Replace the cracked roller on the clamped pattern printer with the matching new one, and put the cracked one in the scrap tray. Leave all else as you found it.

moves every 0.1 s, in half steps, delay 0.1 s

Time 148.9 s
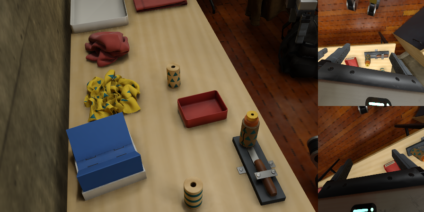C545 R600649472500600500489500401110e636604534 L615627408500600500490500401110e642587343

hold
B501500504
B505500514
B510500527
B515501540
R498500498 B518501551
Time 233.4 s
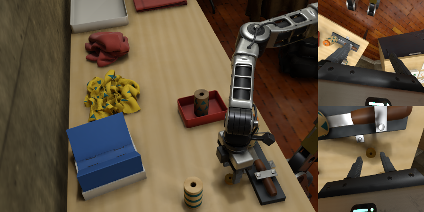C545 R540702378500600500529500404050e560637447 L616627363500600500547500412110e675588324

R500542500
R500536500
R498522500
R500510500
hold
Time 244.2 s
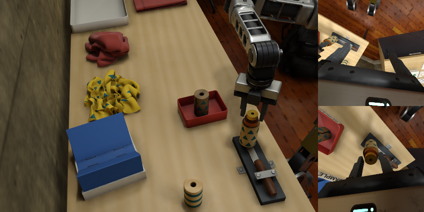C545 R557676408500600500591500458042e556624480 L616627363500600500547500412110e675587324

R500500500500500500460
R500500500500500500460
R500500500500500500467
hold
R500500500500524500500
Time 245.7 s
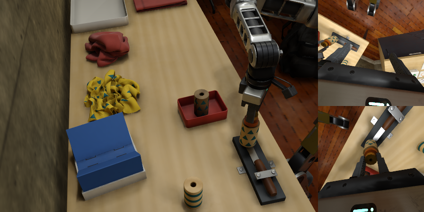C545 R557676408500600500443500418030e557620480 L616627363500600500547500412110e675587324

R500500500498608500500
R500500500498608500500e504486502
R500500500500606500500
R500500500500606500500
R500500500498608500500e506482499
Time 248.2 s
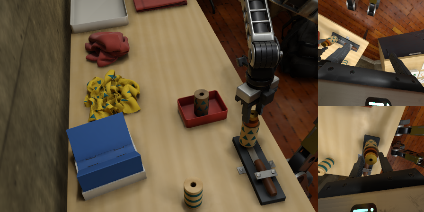C545 R557677408500600500582500558042e563604478 L616627363500600500547500412110e675587324

R500500500500416500500e494512505
R498500500498396500500
R500500500500394500500
R500500500500394500500
R500500500500392500500
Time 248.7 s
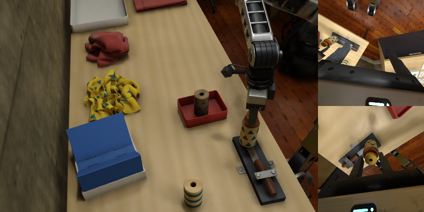C545 R557676408500600500514500599042e561608479 L616627363500600500547500412110e675587324

R500500500500392500500e494514505
R500500500500394502500
R500500500500394500500
R500500500500392500500
R500500500500392500500
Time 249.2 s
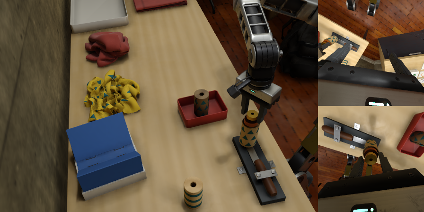C545 R557676408500600500424500564042e559613480 L616627363500600500547500412110e675587324

R500500500500394500500e496512502
R500500500500394500500
R500500500500394500500
R500500500500392500500
R500500500500392500500e496510502
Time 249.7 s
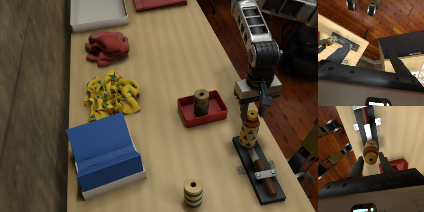C545 R557676408500600500405500470042e558617480 L616627363500600500547500412110e675588324

R500500500500394500500
R500500500500394500500
R500502500500392500500
R500500500500392500500e498508500
R500500500500394500500
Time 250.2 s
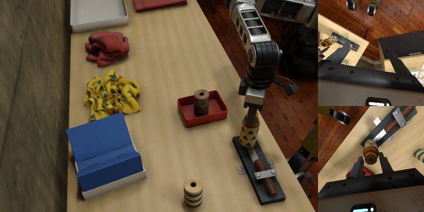C545 R557677408500600500485500401042e557621481 L616627363500600500547500412110e675587324

R500498500500394500500
R500500500500392500500
R500500500500392500500
R500500500500394500500e500502496
R500500500500402500500
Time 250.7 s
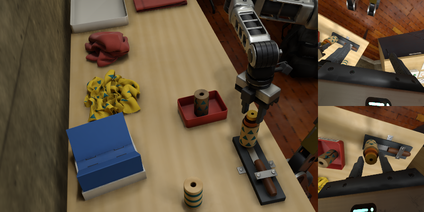C545 R557676408500600500568500427042e556624481 L616627363500600500547500412110e675587324

R500500500500438502500
R500502500500478500500
R500500500500496500500
R500500500
R500500500500500500460
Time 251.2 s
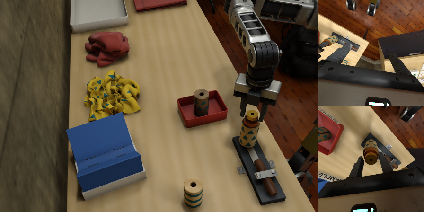C545 R557676408500600500591500458042e556625481 L616627363500600500547500412110e675587324

R500500500500502500460
R500500500500502500470
R500500500500500500500
R500500500500506500500
R500500500500544500500
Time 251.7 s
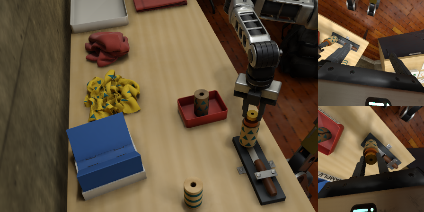C545 R557676408500600500590500457030e556624481 L616627363500600500547500412110e675587324

R500500500500586500500
R500500500500604500500
R500500500500606500500e504484498
R500500500500606500500
R500500500500608500500
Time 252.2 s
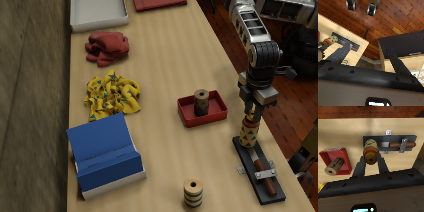C545 R557676408500600500520500402030e556622481 L616627363500600500547500412110e675588324

R500500500500608500500
R500500500500606500500
R500500500500606500500e504484500
R500500500500608500500
R500500500500608500500
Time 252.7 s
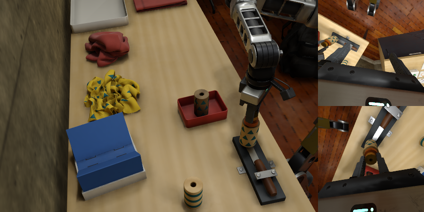C545 R557677408500600500435500424030e557620480 L616627363500600500547500412110e675587324

R500500500498608500500
R500500500498606500500e506482499
R500500500500606500500
R500500500500608500500
R500500500498608500500
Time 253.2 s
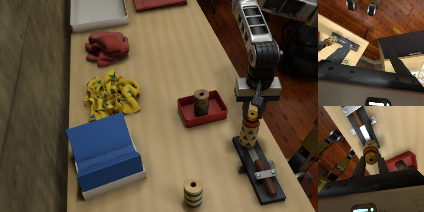C545 R557677408500600500403500524030e558615480 L616627363500600500547500412110e675587324

R500500500498606500500e506482499
R500500500500606500500
R500500500500608500500
R500500500500608500500
R500500500500608500500e510480497
